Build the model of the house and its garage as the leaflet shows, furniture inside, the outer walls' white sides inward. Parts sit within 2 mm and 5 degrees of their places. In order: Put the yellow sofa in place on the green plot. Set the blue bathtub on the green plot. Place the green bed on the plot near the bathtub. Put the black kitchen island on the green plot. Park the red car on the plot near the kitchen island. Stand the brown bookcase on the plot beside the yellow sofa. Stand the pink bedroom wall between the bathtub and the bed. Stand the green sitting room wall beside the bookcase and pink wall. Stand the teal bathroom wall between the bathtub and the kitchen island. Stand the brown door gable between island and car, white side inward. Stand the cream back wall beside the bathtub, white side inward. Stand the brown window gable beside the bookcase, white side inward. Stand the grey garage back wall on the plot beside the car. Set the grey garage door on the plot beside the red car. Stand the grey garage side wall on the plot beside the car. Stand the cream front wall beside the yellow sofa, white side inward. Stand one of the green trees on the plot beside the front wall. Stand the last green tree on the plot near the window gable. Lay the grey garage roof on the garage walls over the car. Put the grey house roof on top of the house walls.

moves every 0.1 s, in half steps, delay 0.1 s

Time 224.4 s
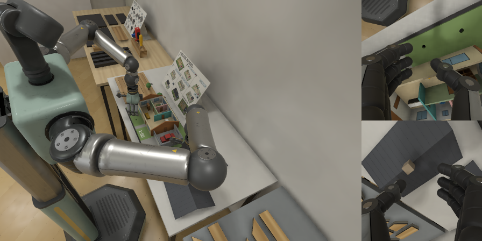C547 R520710382500600500527500596049t500466645i523532646m500533647r477533647e518610314 L442730481500600494507506600028t500523645i523478647m500478647r477478646e386626518

hold
hold
L499498498
hold
L501488502500496500500t500504500i500497500m500497500r500497500
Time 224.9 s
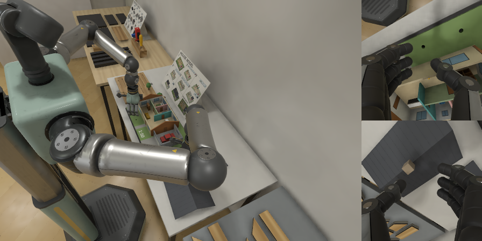C547 R520710382500600500527500596049t500466645i523532646m500533647r477533647e518610315 L442730481500600494507506600028t500523645i523478647m500478647r477478646e385626518

L501468506498492501500t500507500i500494500m500494500r500493500
L507456519498478504500t500510500i500490500m500490500r500490500
L515456535498458508500t500509500
L520464547497446511500
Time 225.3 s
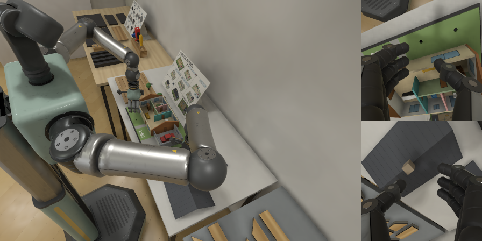C547 R520710382500600500527500596049t500466645i523532646m500533647r477533647e518610315 L443725483499600492498508600038t500529645i523473647m500472647r477472646e384624519

L523476552495440510500e508486497
L526484552492438510500e516476495
L524488553492438510500e513482499
L524492553494438509500
